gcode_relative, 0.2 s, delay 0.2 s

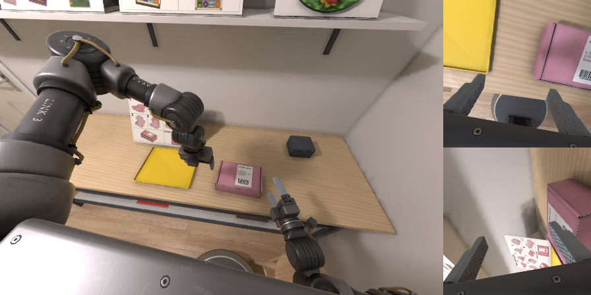R 413 -127 177, 93 33 -12, -11 -4 -99, 88. L 451 169 196, 17 -1 -99, -1 -100 1, 88. Base. Head 11 49. Camera 127 16 700, 65 13 -75, 19 -98 0

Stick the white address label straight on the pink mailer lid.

G4 P0
